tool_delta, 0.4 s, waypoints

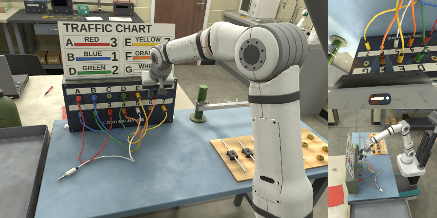R -10 434 819, -12 89 45, -96 0 -27, 13. Base. Camera 1464, 4 52 85, 100 -8 0

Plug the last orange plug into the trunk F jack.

R497500501500501500487 B500500500
